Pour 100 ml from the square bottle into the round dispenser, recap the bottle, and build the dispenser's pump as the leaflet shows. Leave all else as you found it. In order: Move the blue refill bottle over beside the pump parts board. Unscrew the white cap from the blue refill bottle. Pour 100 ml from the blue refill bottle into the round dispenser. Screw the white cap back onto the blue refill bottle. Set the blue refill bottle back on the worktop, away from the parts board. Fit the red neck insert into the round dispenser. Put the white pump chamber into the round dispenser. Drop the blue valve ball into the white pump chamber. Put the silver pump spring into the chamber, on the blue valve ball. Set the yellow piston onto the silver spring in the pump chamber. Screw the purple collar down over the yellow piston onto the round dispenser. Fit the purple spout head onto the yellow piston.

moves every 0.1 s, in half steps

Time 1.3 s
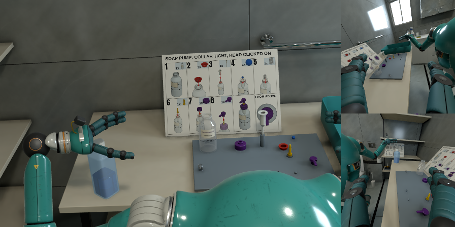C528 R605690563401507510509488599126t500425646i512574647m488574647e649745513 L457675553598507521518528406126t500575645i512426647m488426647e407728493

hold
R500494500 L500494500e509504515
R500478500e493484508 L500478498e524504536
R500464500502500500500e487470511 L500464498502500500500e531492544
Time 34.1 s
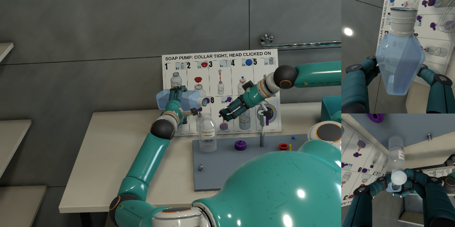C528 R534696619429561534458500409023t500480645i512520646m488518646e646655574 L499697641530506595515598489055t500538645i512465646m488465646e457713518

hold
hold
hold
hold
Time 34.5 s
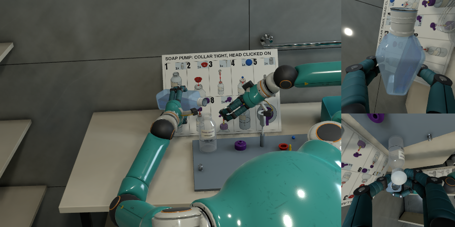C528 R534696619429561534458500409023t500480645i512520646m488518646e646655574 L499697641530506595515598489055t500538645i512465646m488465646e457713518

hold
hold
L498508499504500505500
L498514499506500509500
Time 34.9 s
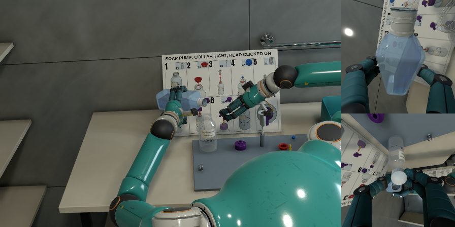C528 R534696619429561534458500409022t500480645i512521646m488518646e646655574 L499697641530506595513599490055t500538645i512465646m488465646e457714518

L499510497506500509500
L501498498508500510500
L501492498508500510500
L501490498508500510500
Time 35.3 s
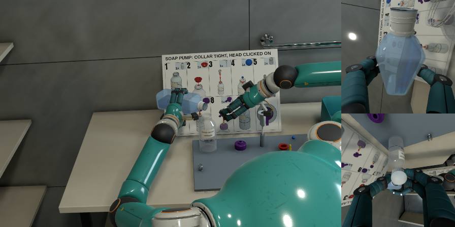C528 R534696619429561534458500409022t500480645i512521646m488518646e646655574 L499698641530503595506600495055t500538645i512465646m488465646e456715517

L501488498508500510500
L501490498508500510500
hold
hold
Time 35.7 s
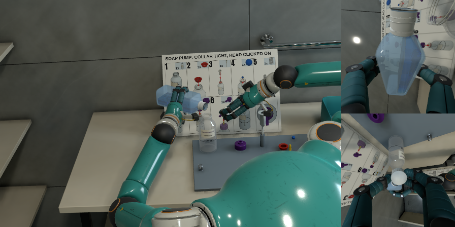C528 R534696618429561534458500409022t500480645i512521646m488518646e646655574 L499696641530500596500600500055t500538645i512465646m488465646e456715517

L500498500
hold
hold
hold
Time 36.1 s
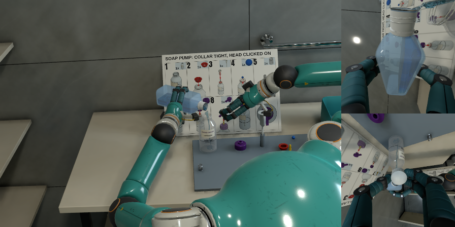C528 R534696619429561534458500409022t500480645i512521646m488518646e646655574 L499696641530500596500600500055t500538645i512465646m488465646e456715517

hold
hold
hold
hold
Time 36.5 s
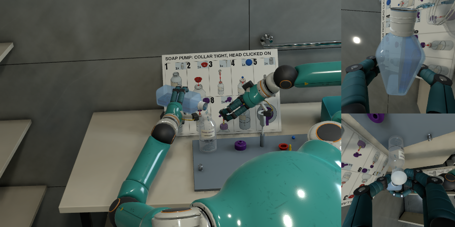C528 R534696619429561534458500409022t500480645i512521646m488518646e646655574 L499696641529500596500600500055t500538645i512465646m488465646e456715517

L501498498502500501500
L501496498
L502496501502500504500
L502496501
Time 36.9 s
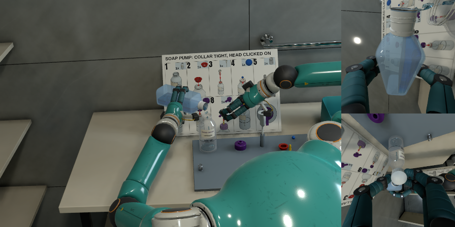C528 R534696618429561534458500409022t500480645i512521646m488518646e646655574 L499696641529500596499600501055t500538645i512465646m488465646e456715517

hold
hold
hold
hold
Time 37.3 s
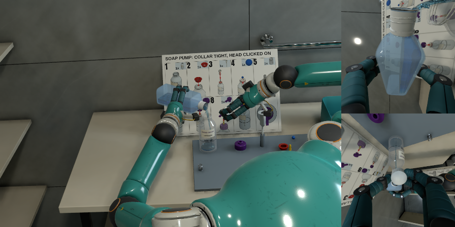C528 R534696618429561534458500409022t500480645i512521646m488518646e646655574 L499696641529500596498600501055t500538645i512465646m488465646e456714517

hold
hold
L500496500502500501500
L501496498503500502500
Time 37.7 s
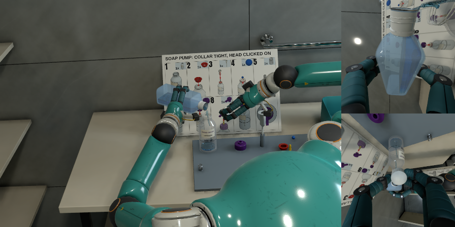C528 R534696618429561534458500409022t500480645i512521646m488518646e646655574 L499696641529499596498600501055t500538645i512465646m488465646e456714517

L501496498502500504500
L500496500502500504500
L500496500
hold
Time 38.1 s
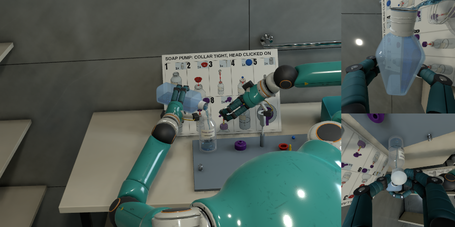C528 R534696618429561534458500409022t500480645i512521646m488518646e646655574 L499695641529499596496600503055t500538645i512465646m488465646e456714517

hold
hold
hold
hold
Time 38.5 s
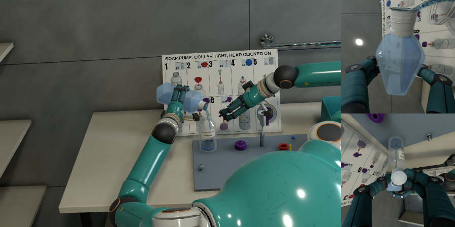C528 R534696618429561534458500409022t500480645i512521646m488518646e646655574 L499695641529498596496600503055t500538645i512465646m488465646e456715517

hold
hold
hold
L500498500502500501500
